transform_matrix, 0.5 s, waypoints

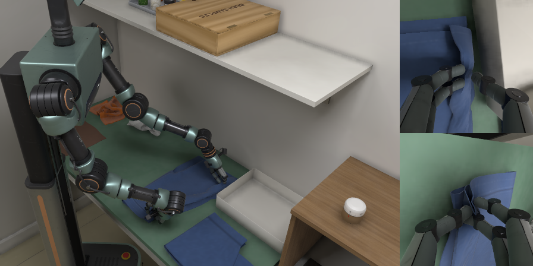R 331 -86 28, -42 45 -79, -54 57 62, 0, tips 0 0 140, 12 20 146, -12 -3 141. L 627 110 57, 41 -10 -91, 50 -81 31, 9, tips 0 16 143, 12 -10 145, -12 -9 145. Base. Camera 479 -1195 1243, 2 81 -58, 100 0 4
right matrix: -0.725 -0.544 -0.422 0.331 -0.688 0.570 0.448 -0.086 -0.003 0.616 -0.788 0.028; gripper: 0.000; thumb: 0.000 0.000 0.140; index: 0.012 0.020 0.146; middle: -0.012 -0.003 0.141
left matrix: 0.762 0.502 0.409 0.627 0.584 -0.806 -0.098 0.110 0.280 0.313 -0.907 0.057; gripper: 0.009; thumb: 0.000 0.016 0.143; index: 0.012 -0.010 0.145; middle: -0.012 -0.009 0.145
base: 0.000 0.000 0.000

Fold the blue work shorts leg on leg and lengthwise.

right matrix: -0.725 -0.544 -0.422 0.331 -0.689 0.570 0.448 -0.086 -0.003 0.615 -0.788 0.028; gripper: 0.037; thumb: 0.000 -0.029 0.145; index: 0.012 0.024 0.147; middle: -0.012 0.028 0.147
left matrix: 0.762 0.503 0.408 0.627 0.584 -0.806 -0.098 0.109 0.280 0.313 -0.908 0.057; gripper: 0.027; thumb: 0.000 0.023 0.146; index: 0.012 -0.022 0.147; middle: -0.012 -0.021 0.147
